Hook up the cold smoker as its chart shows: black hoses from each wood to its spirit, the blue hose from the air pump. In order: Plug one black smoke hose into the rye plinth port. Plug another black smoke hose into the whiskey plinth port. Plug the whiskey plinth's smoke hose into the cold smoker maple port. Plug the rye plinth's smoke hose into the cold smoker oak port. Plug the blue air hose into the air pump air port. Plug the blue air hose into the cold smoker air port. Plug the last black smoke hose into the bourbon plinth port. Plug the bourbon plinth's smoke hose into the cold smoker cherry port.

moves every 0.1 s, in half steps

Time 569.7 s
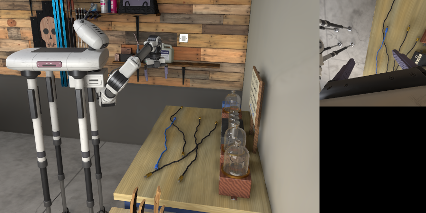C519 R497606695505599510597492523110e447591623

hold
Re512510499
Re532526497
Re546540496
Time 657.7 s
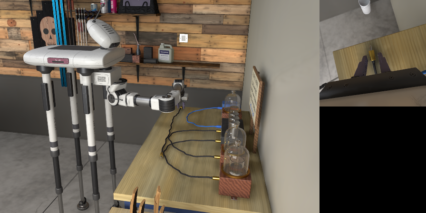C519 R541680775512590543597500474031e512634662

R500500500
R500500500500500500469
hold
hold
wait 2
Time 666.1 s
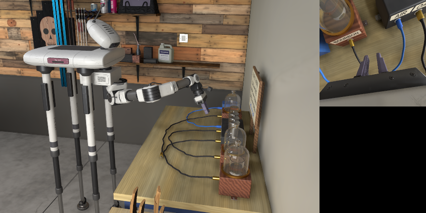C519 R576661696541590484463500407022e491612641

R427498402501538504500
R428500399502540503500
R431502400501540502500
R431502400501538502500
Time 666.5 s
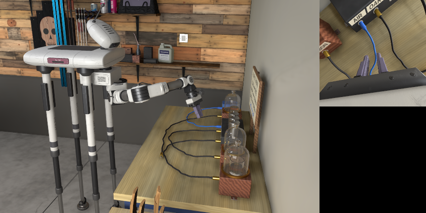C519 R562661676534590475440501420022e476610631

R430500402501538504500
R429500401502538503500
R430500402501538502500
R429502401501538502500
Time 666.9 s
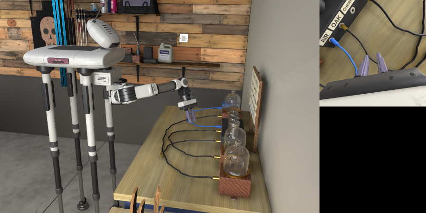C519 R548661656526591468421501439022e459609625

R429500404501538502500
R430500402501538502500
R430500402501538502500
R430500405502538503500
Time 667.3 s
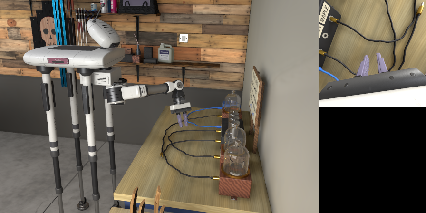C519 R534661637516592463408501461022e443609621

R430500405502538503500
R429500404501538502500
R429502404501538502500e434510498
R429502404503538500500
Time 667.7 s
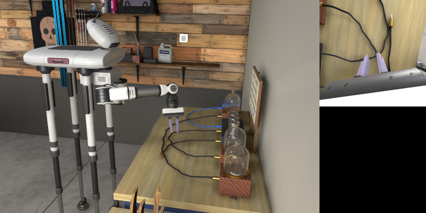C519 R520661618505592462401500486022e429609621

R431504404503536500500
R432510406500532500500
R441522414500524500500
R454532425500516500500
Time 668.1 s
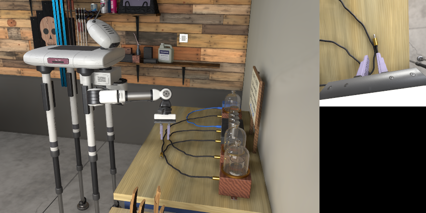C519 R507664600498593463400500507022e418612621

R472534447
R486532470
R496520488
hold
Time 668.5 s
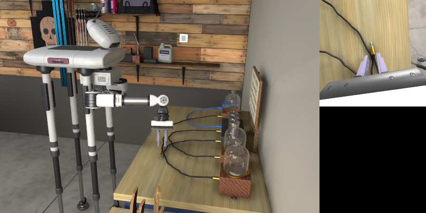C519 R504669594497593463400500508022e415615621

hold
hold
hold
R500514493
R498530487
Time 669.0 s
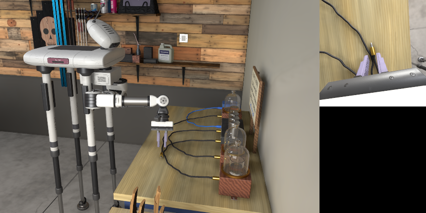C519 R504671593497593463400500508022e415616621

R498540484
R498536487
R493522493
R486510498
